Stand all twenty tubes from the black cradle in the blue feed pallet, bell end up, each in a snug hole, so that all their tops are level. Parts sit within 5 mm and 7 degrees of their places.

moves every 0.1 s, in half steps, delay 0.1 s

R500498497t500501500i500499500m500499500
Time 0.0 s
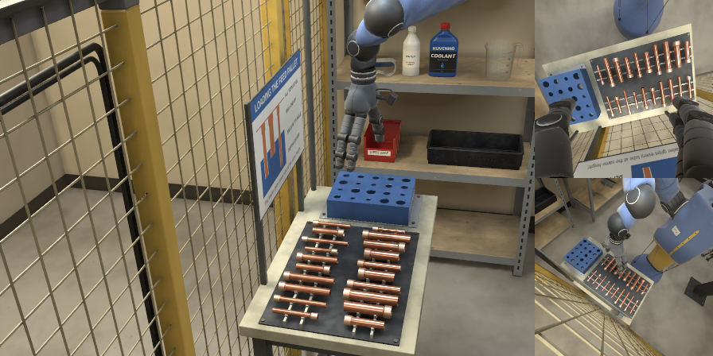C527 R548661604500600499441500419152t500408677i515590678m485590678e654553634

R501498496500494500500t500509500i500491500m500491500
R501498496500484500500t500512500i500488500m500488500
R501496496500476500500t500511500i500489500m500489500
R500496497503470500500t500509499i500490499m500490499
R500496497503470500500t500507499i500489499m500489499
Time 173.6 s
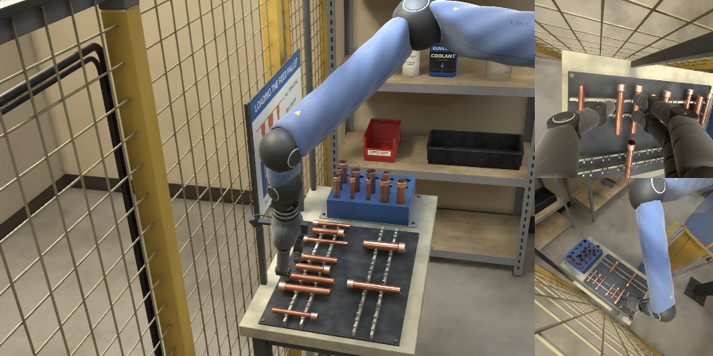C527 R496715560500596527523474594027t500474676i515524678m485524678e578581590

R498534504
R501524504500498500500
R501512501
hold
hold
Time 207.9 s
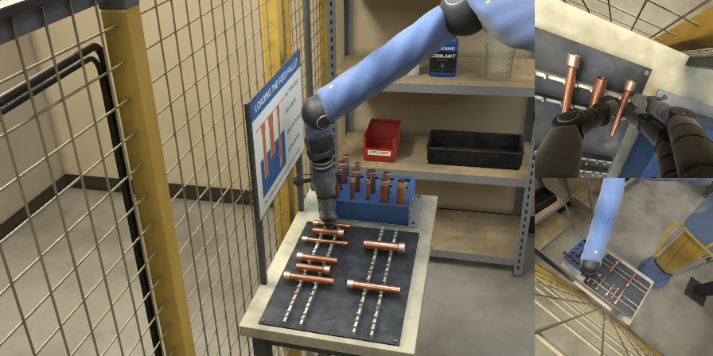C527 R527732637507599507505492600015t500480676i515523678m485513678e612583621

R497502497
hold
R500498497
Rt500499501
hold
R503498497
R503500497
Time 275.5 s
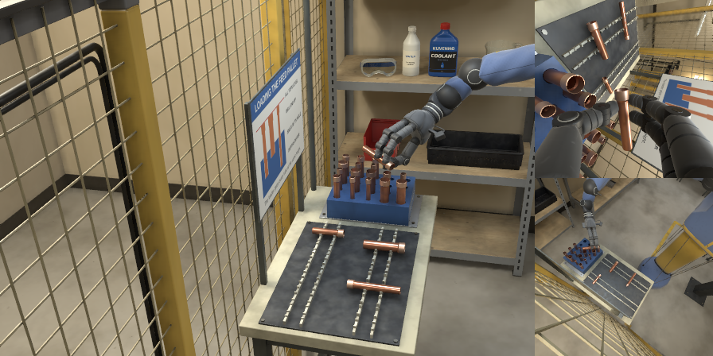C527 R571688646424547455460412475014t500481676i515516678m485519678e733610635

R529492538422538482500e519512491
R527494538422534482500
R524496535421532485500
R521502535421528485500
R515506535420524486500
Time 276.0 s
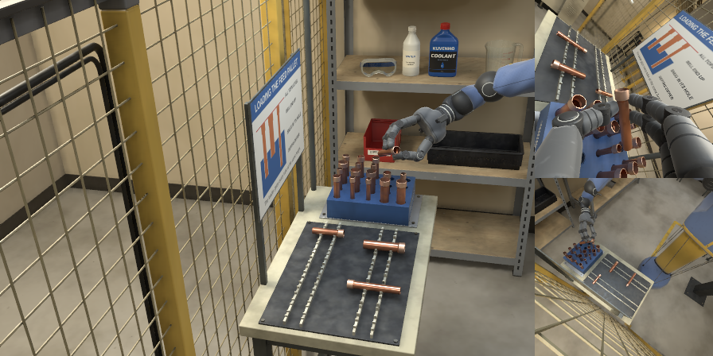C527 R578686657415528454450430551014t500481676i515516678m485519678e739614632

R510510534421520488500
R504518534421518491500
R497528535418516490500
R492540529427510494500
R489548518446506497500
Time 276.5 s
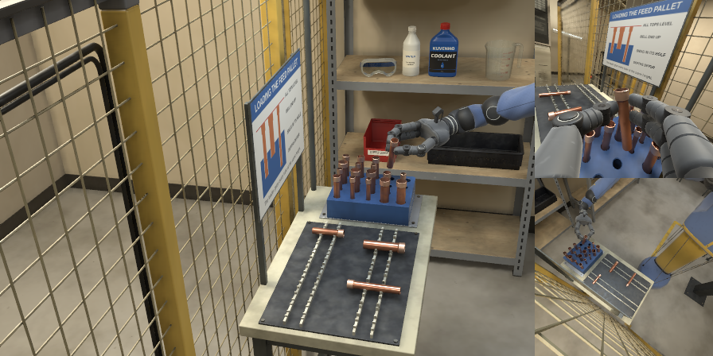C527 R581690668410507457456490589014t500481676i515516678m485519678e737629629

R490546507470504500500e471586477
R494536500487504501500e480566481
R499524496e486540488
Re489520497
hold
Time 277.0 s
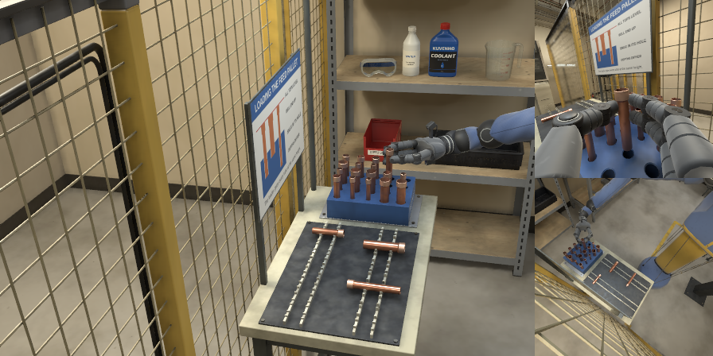C527 R579701671409496459459516590014t500481676i515516678m485519678e733646625

hold
R501504499500500497500
R501508499
R501510499e487518495
R500510497e488526492
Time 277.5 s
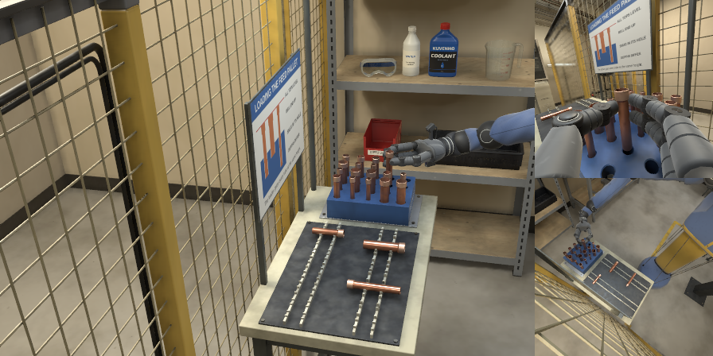C527 R579703671409497459459516590014t500481676i515516678m485519678e732646625

R500514497
R502520496
R500524497
R500528497
R500524497
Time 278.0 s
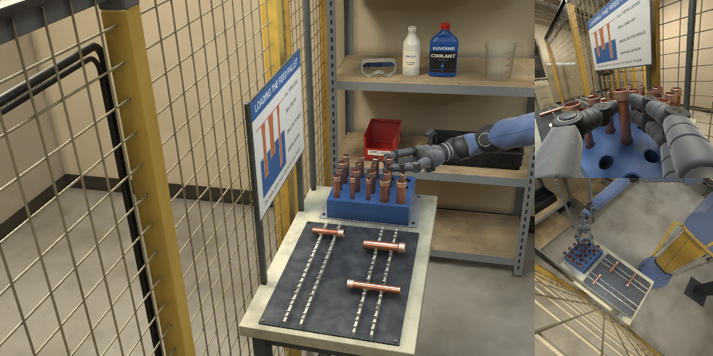C527 R579708671409497459459516590014t500481676i515516678m485519678e730651623

R502520496
R502514496
R502508496
hold
R500498497
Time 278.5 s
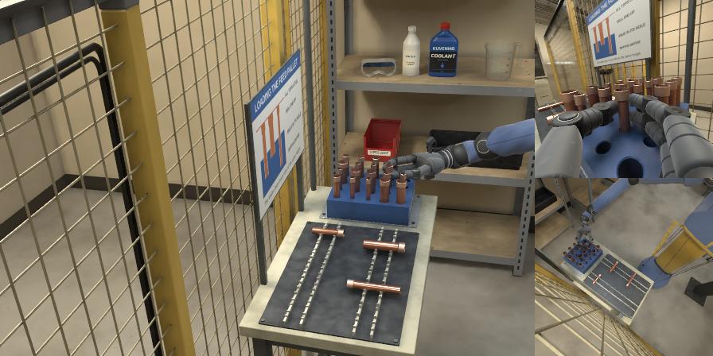C527 R579714671409497459460516590014t500481676i515516678m485519678e728654623

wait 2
Rt500515494i500488495m500488496
Rt500505499i500496499m500496499
Rt500499500i500501500m500501500
Rt500498500i500502500m500502500
Rt500497500i500503500m500503500
Rt500496500i500504500m500504500
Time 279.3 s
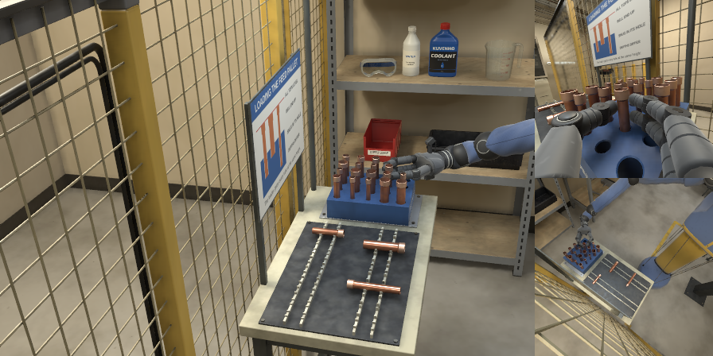C527 R579714671409497459460516590018t500479676i515517678m485521678e728654623

Rt500495500i500507500m500505500
Rt500497500m500503500
hold
hold
R503496497
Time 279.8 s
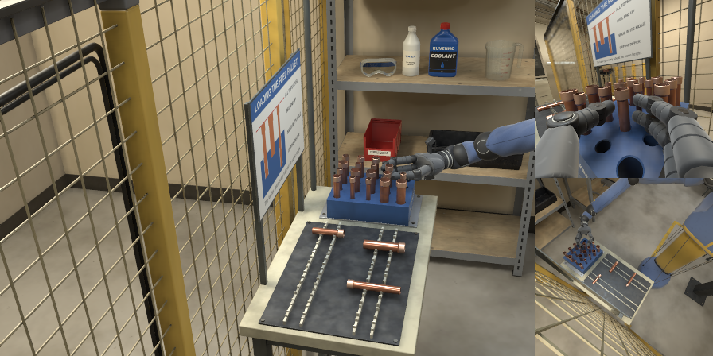C527 R579714671409497459460516590029t500474677i515524678m485525678e728654623

R513494502
R524490508
R536482513
R540474515506500500500
R538460512522502504500
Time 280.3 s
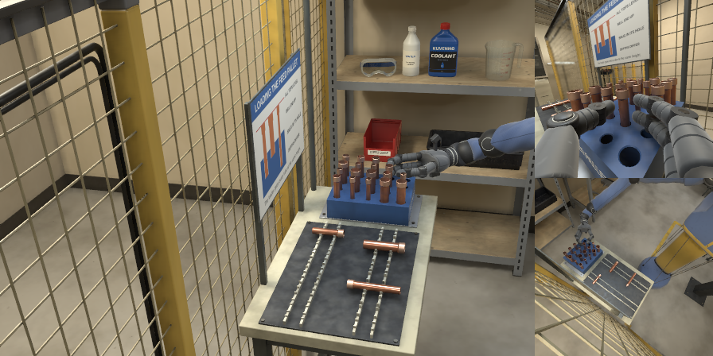C527 R585712674409498460460516590029t500474677i515525678m485525678e730652623

R529450506541502506500
R517440492565502509500
R507434480586500511500
R497436467599494510500
R491442457600490509500
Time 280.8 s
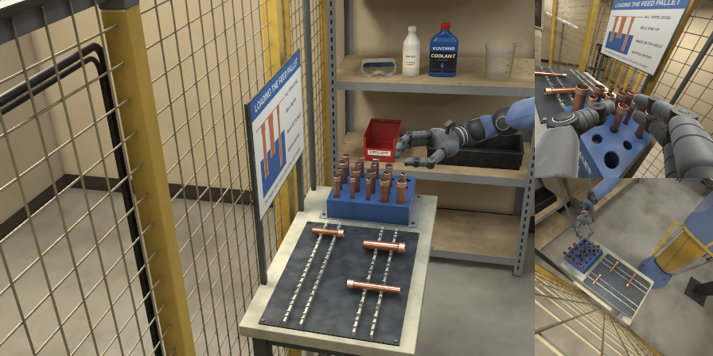C527 R589699673408512463462463585029t500474677i515525678m485525678e742633626

R485454451596486507500
R484464447593482504500
R481466447593478504500
R479472441592474503500
R476476438592470500500
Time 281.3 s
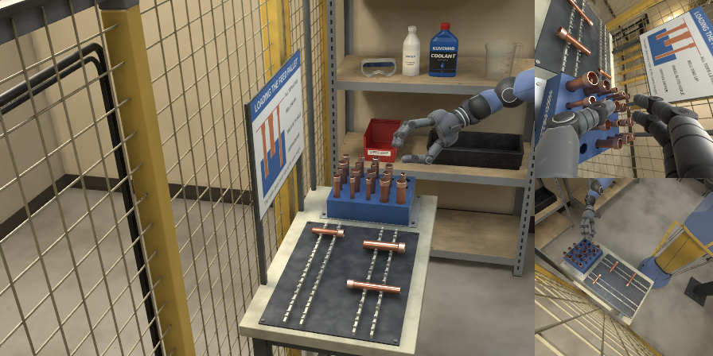C527 R585690660411535471459411520029t500474677i515525678m485525678e749611628

R473482432592464500500
R472482431591460499500
R469486428592456497500
R465490423594450493500
R463496418595442489500
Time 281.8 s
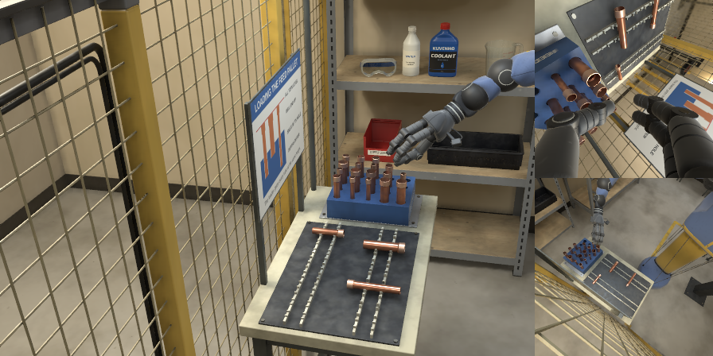C527 R578687643419556481468432434029t500474677i515525678m485525678e750607628

R462498413594436487500
R462500410591432485500e431528525
R460504409589426482500e411528530
R456506407584422480500e392536530
R455510406580418476500
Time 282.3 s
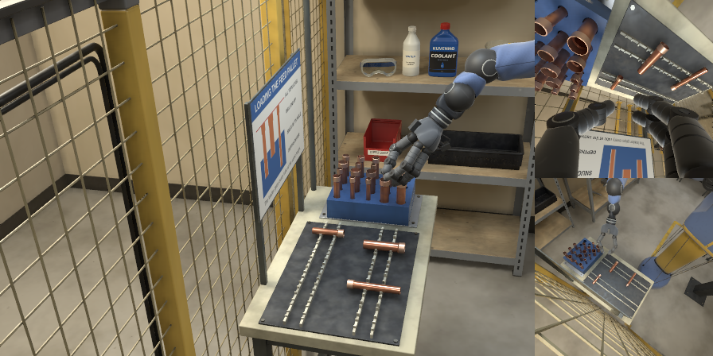C527 R568689621436576493521509403029t500474677i515525678m485525678e734613634

R456512407576416474500
R456512410569416472500
R457516412561418469500
R460518415554420467500e327510506
R463518418550422468500
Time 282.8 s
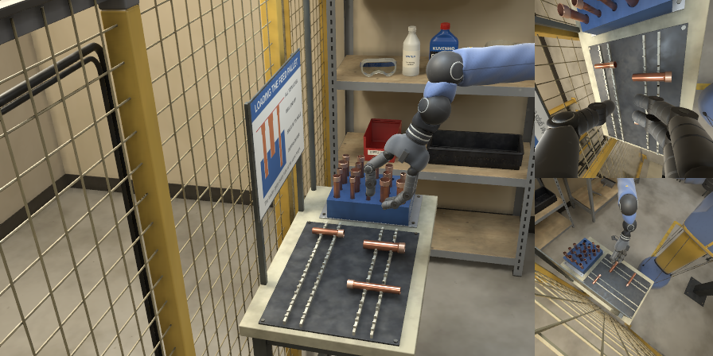C527 R558693599455589505582543464029t500474677i515525678m485525678e697622640

R467516428540432469500e350492493
R473516438531444472500e369466492
R476516446525450474500e383438493
R478516449524450476500e385424486
R476518444523444471500e378424479
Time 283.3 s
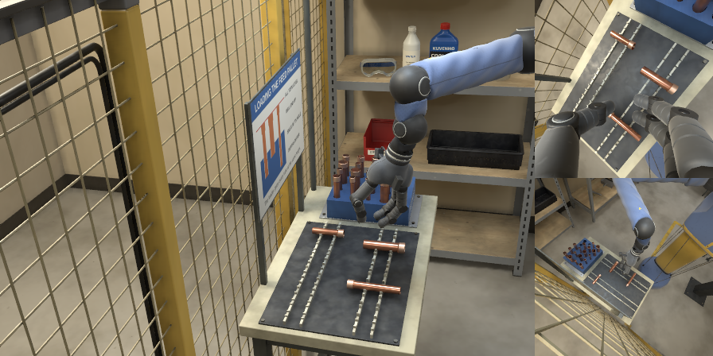C527 R550699583472595514593524528029t500474677i515525678m485525678e659615638

R470522438524436467500e362424464
R468526435524430464500e352428448
R466530433520428463500e357436438
R468534435517430463500e365450426
R472538442515434462500
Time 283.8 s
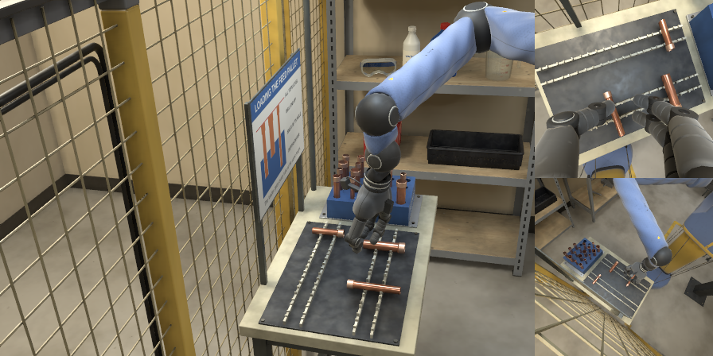C527 R542707567489597522561489579029t500474677i515525678m485525678e622596627

R476540449510442467500
R485550465505458476500
R489544485503474486500
R497538500502488493500
R500530506
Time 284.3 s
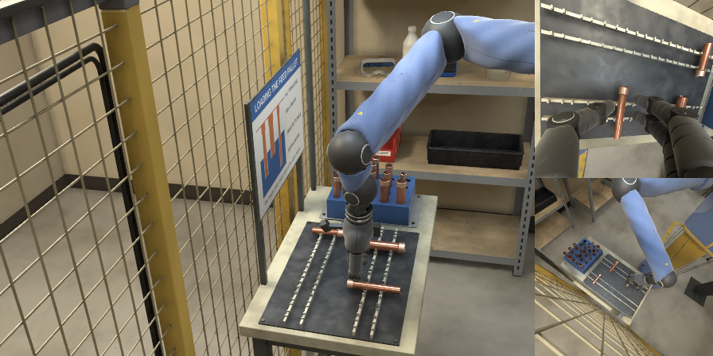C527 R538719559502596527520473594029t500474677i515525678m485525678e600596612

R501518501
R501506499
hold
hold
hold
hold
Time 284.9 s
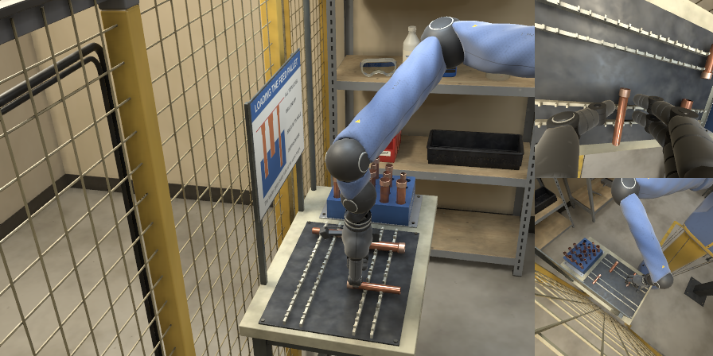C527 R538722559502596527520473594029t500474677i515525678m485525678e599600611

hold
R500498497
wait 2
R501508501501500501500e501498501
R503520506e500494500
R503526506e494486497
R503528506e490476495
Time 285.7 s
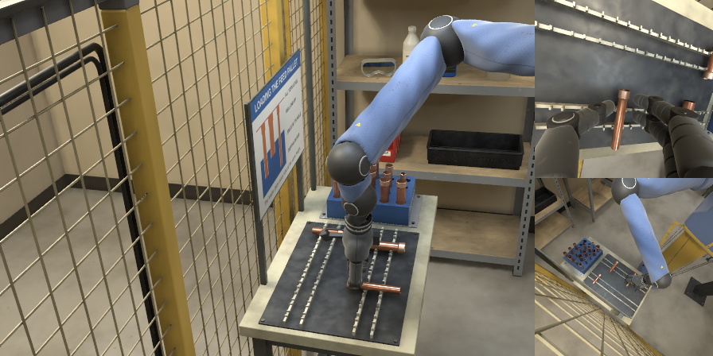C527 R538725561501596528520473594029t500474677i515525678m485525678e599599611

R501526504e492482494
R500518506e494484497
R500514503499500501500e496490496
R503514500e497496497
R500500500e500492500
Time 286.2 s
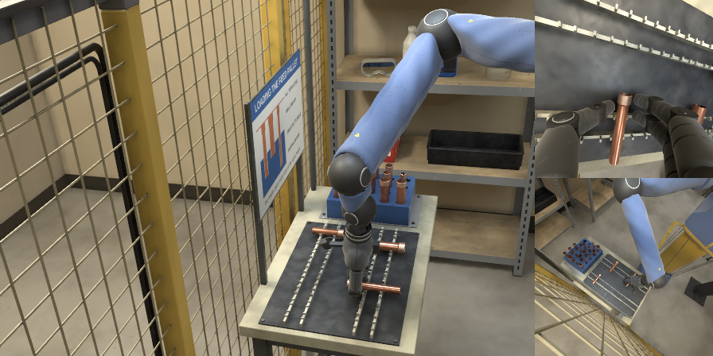C527 R538732562501596527520473594029t500474677i515525678m485525678e596594609

Re500496500
hold
hold
Rt500504500i500496500m500496500
R502498496t500505500i500495500m500495500
Ri500495500m500495500
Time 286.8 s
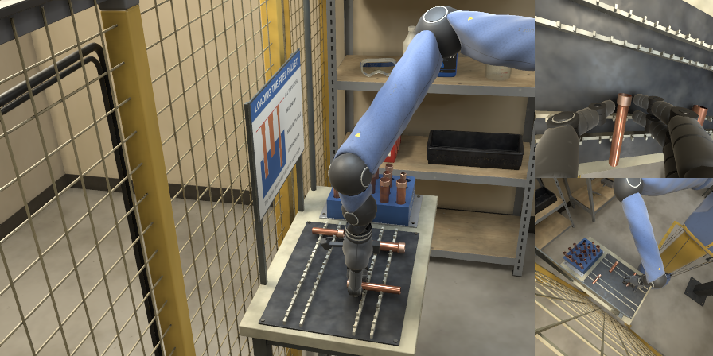C527 R538732562501596527520473594028t500474676i515524678m485525678e596592609

Rt500505500i500495500m500495500
Rt500500501i500499500m500495500
Rt500499500m500495500
Rm500495500
Rt500500499m500495500
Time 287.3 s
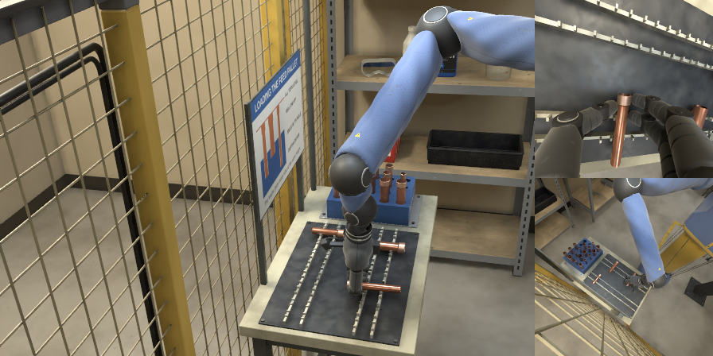C527 R538732562501596527520473594019t500478677i515521679m485517678e595592609

Rt500507498i500496499m500497499
Rt500515495i500490496m500492496
Rt500521491i500484494m500486493
Rt500521491i500483493m500484493
R501486499t500518492i500485494m500486494
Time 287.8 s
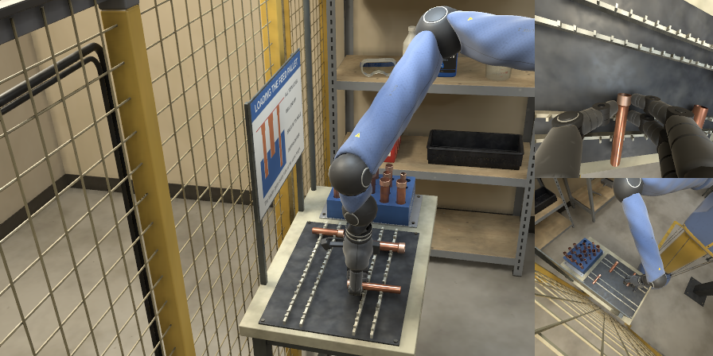C527 R538732562501596527520473594015t500480676i515519678m485515678e595592609

R501472499t500514495i500488496m500489496
R500456497t500515494i500488496e499460499
R501448499499504501500t500514495e499434496
R505442509498514507500t500515494m500488495e519438512
R513446518498528515500t500517493i500486495m500487494e550482541
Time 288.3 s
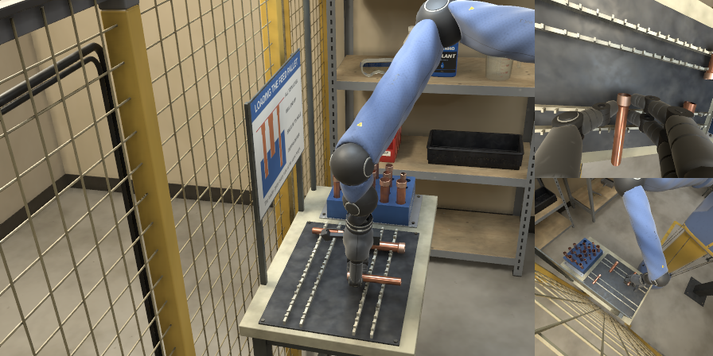C527 R538725562500596527521474594015t500480676i515519678m485515678e595583608

R521446535493548525500t500519492i500484495m500485494e583502565
R527452548489564532500t500520491i500484494m500484493e607504576
R531454558485574538500e627500580
R533454557483578540500
R533460557478578539500
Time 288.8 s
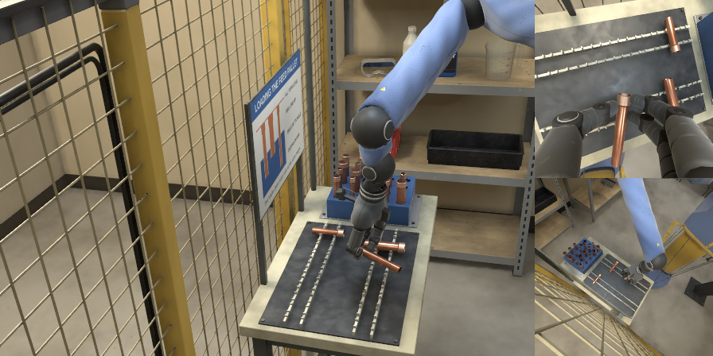C527 R543712573488597522566491575014t500480676i515519678m485515678e618580624

R533464557474578537500
R533468557471578537500e656526556
R533470560467578535500e661524546
R533472560466574534500
R531472558462574532500
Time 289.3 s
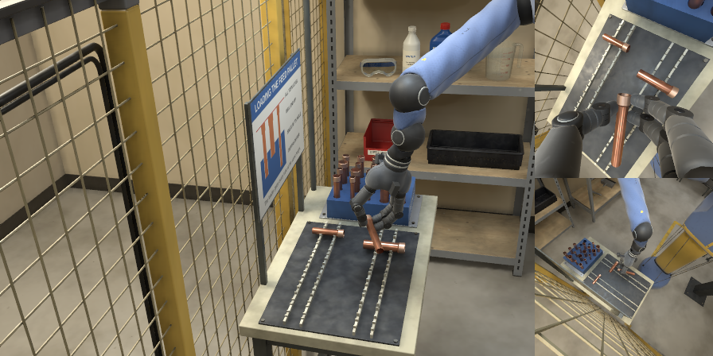C527 R551703589469594515595530509014t500480676i515519678m485515678e657584640

R531472558457576531500
R532474562453576532500e665534506
R534474567446578533500e670530497
R536474570440580533500e666528487
R538476571433580531500e654528476
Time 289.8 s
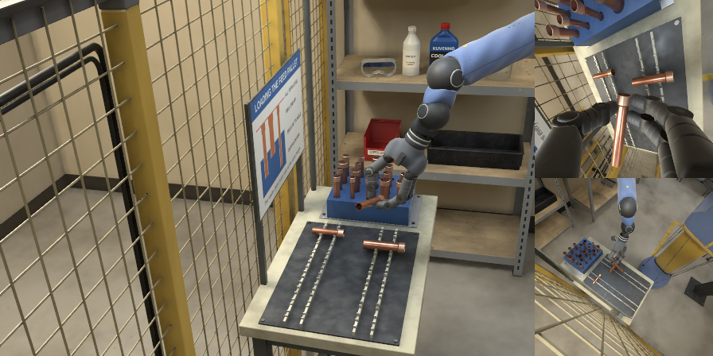C527 R559696606451587506563540434014t500480676i515519678m485515678e697592643

R536476573426580529500e644526471
R535476577422576527500e625518468
R535478577418572526500e611510467
R533480575415570523500
R535482574411566521500
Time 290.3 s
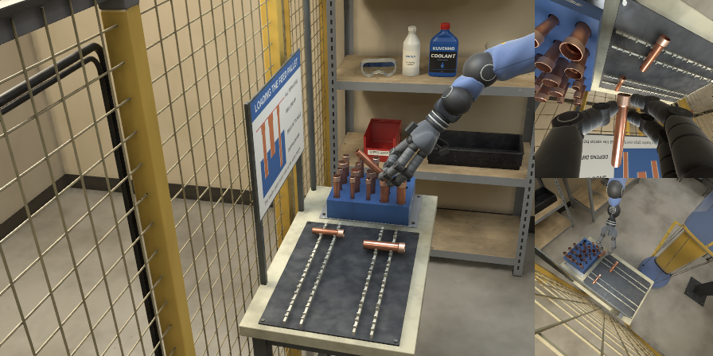C527 R568690626431573494494487401014t500480676i515519678m485515678e732596636

R533484575407560520500
R533484575404556517500
R529486571406548513500
R527488568406544513500
R525492564409536510500
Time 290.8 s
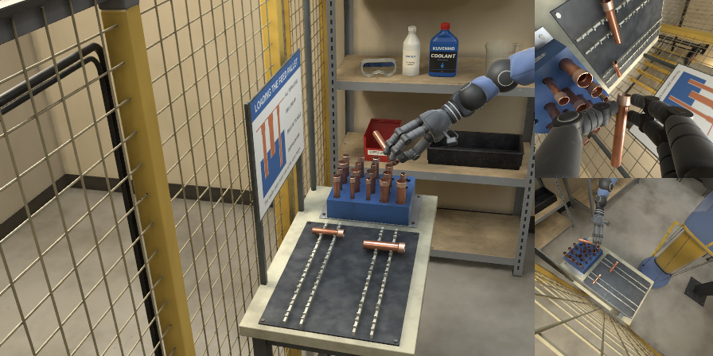C527 R576685646416552483458419459014t500480676i515519678m485515678e747598630

R523494561413530509500
R520494558416526506500
R517496555418520505500e473520511
R515498552420516505500
R509498549426512505500
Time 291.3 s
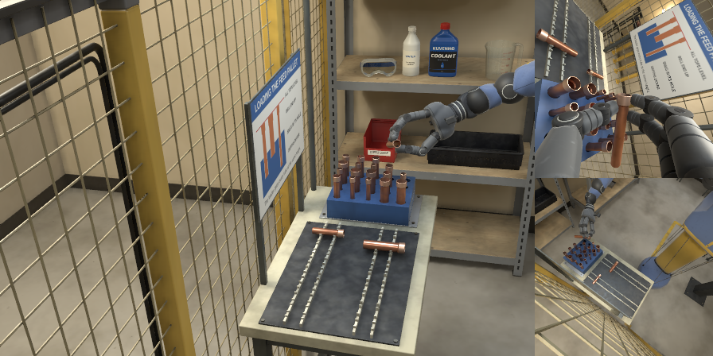C527 R582684663408529473462417541014t500480676i515519678m485515677e746601630

R508504544428508504500
R505506544430506504500
R501510540435502505500
R498514534443500506500
R494516529447498505500
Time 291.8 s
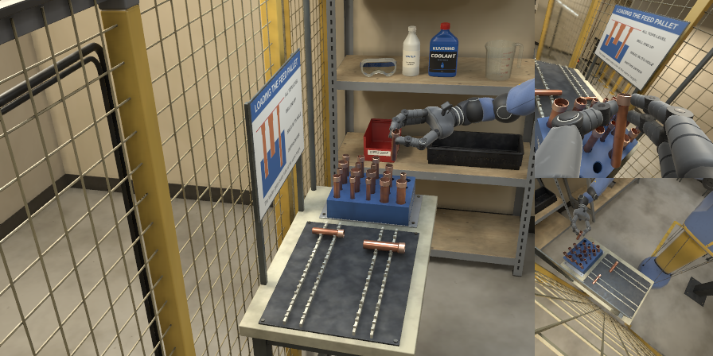C527 R584684676406508467467459585014t500480676i515519678m485515677e736612633

R493518520460498504500
R494522508474498504500e468584489
R496522504483500505500e481582482
R497524503487500504500e485574481
R499522501e487556485
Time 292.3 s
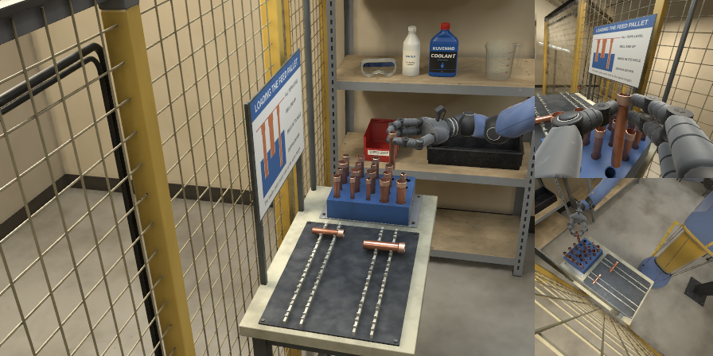C527 R583690681407494464465487593014t500480676i515519678m485515677e728631632

R497520497e488540490
R499508496
hold
hold
Rt500519492i500483493
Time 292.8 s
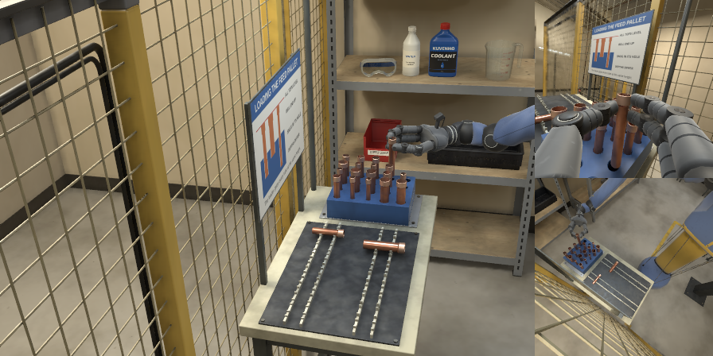C527 R583694682407493464465490593014t500480676i515519678m485515677e727637630

hold
R499494499
hold
hold
R499494496
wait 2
R500498497497500500500
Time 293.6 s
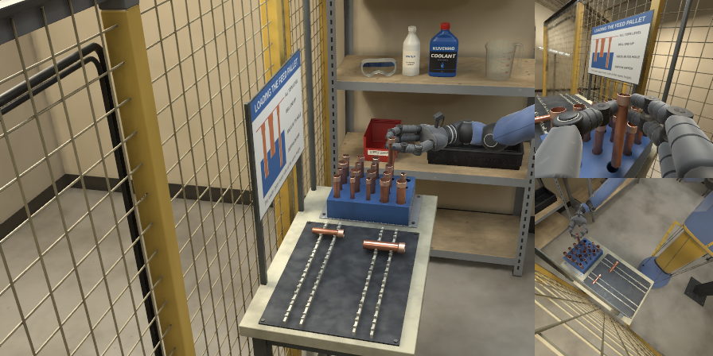C527 R583694682407493464465490593014t500480676i515519678m485515677e727637630

R500500497493500501500
R500502497493500501500
R502506496494500500500
R500506497e495528491
R500506497
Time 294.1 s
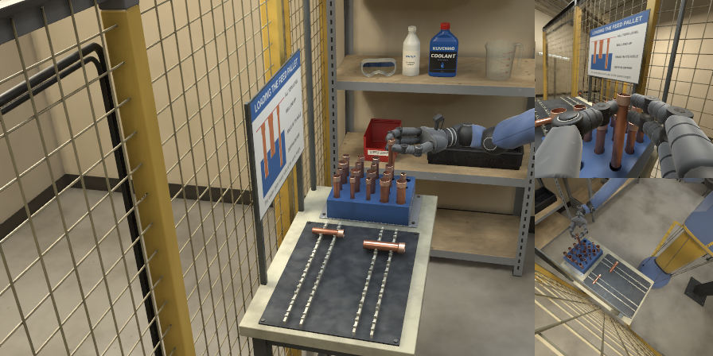C527 R583696682407491465465494593014t500480676i515519678m485515677e727640629

R502506496
R500502497
hold
hold
hold
R500506497e493526490
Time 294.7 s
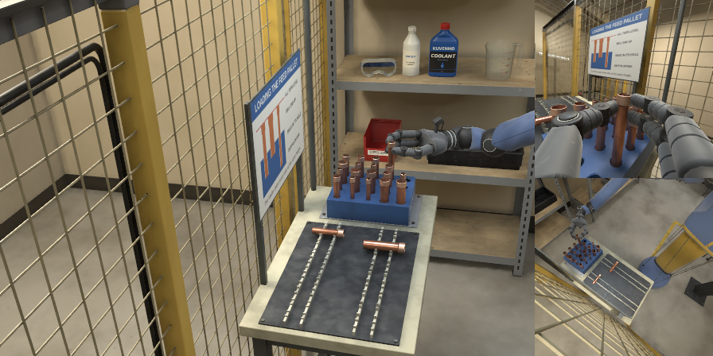C527 R583698682407491465465494593014t500480676i515519678m485515677e727642628

R502516496
R502530496
R500534497e481544488
R499536496e481548485
R500534494e484542485
